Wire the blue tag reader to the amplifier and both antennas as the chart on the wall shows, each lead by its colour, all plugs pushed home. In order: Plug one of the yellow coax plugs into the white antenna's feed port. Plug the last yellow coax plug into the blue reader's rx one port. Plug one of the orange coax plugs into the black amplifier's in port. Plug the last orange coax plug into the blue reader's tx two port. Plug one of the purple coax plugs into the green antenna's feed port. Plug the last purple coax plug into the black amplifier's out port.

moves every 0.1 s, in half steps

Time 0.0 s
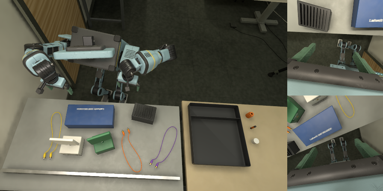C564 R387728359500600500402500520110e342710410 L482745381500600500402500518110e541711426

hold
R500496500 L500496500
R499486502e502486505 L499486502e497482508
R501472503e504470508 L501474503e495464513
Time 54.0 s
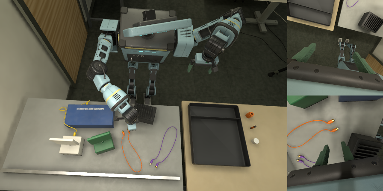C564 R489777326500600500477500597036e439707383 L582704391499600500400499500110e626663453

B504508500
B502505500
hold
hold
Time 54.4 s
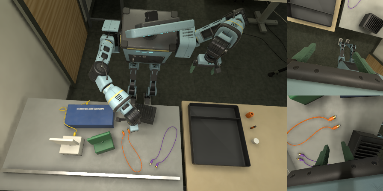C564 R492777325500600500477500597036e441707382 L585704390499600500400499500110e628663452

hold
hold
hold
R500500500500504500500
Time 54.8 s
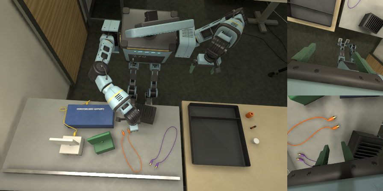C564 R491777325500600500477500597036e441707382 L585703390499600500400499500110e628663452

R497500501500510500500
R495500502500520500500
R493500502500528500500
R490500503500538500500
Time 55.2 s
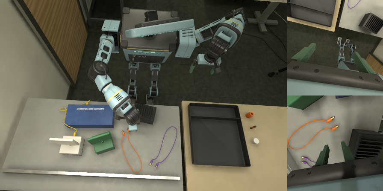C564 R491777325501600500490500600036e440706382 L585703390499600500400499500110e628663452

R488500504500546500500
R487500506500554500500
R485500505502562501500
R485500507502568501500
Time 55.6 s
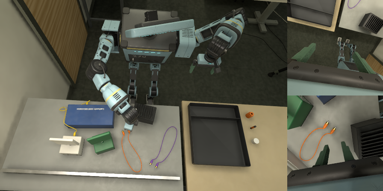C564 R488777326500600500530500595036e438704382 L585703390499600500400499500110e628663452

R483502506500568500500e490480505
R483516506500568500500
R485534507500566500500
R487552506502558501500
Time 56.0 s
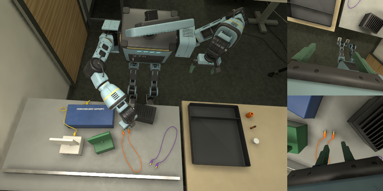C564 R484781328500600500572500569036e436703383 L585703390499600500400499500110e628663452

R488552504502550501500
R492550504500538500500e489532494
R495544502500528500500
R495532502500516500500
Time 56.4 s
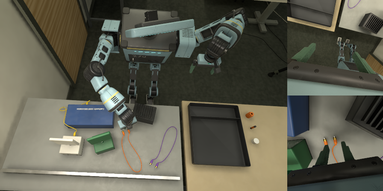C564 R482792329500600501590500544036e435709382 L585704390499600500400499500110e628664452

R498520499500508500500
R500512500
R500506500
hold
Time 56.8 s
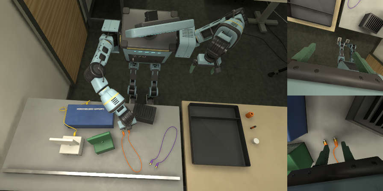C564 R482795329500600500591500541036e435710382 L585703390499600500400499500110e628663452

hold
R502512494
R506526489
R507542486498500499500
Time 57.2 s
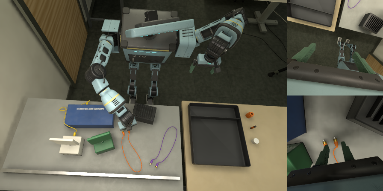C564 R482798328500600501591500541036e436713381 L585703390499600500400499500110e628663452

R508550484
R504548489
R502538494
R501524498
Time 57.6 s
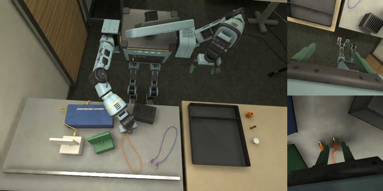C564 R483807325500600500591500541036e440720380 L585703390499600500400499500110e628663452

R500514500
hold
hold
R500500500499500502464
